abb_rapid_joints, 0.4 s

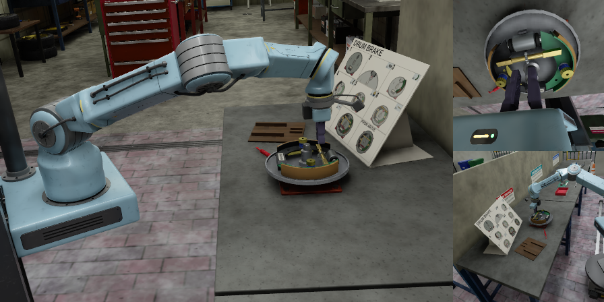R joints 52 66 67 76 145 -88 68, 642 -233 113, 4 -1 -100, -47 -88 -1, 13. Torso joints 501. Base. Camera -54 -1118 580, 40 82 -40, 89 -46 -7
MoveAbsJ [52.4,65.7,66.8,75.7,144.5,-87.8,68.4], vmax, fine, tool0;
g_MoveTo 13.0;
Set_torso [500.9];
Set_base [0.0,0.0,0.0];

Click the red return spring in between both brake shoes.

MoveAbsJ [58.8,60.7,70.6,97.3,121.9,-67.1,74.2], vmax, fine, tool0;
g_MoveTo 61.5;
Set_torso [499.9];
